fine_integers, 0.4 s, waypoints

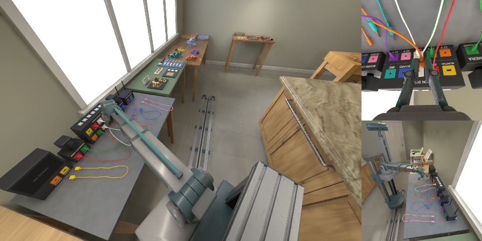R 800 1 145, 47 17 -87, -35 94 -1, 12. Base. Camera 7 109 805, 45 -52 -73, -76 -65 0
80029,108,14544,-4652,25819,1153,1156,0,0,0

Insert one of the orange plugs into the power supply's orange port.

78049,8078,10371,-5755,25652,1522,2,-3,-1,-3
